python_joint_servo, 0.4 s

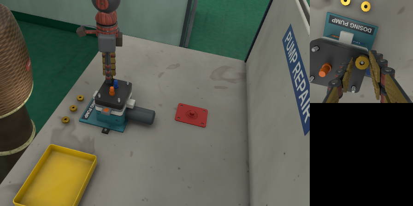R joints 15 16 39 98 0 27 -12, 512 -130 152, 0 0 -100, 6 100 0, 32. Torso joints 365. Camera 525 -852 737, 16 69 -71, 99 -13 10
arm.servo_j([0.268, 0.288, 0.686, 1.703, 0.006, 0.463, -0.218])
arm.gripper.move(0.032)
torso.move(0.365)

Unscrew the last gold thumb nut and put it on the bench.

arm.servo_j([0.268, 0.287, 0.686, 1.704, 0.009, 0.463, 0.699])
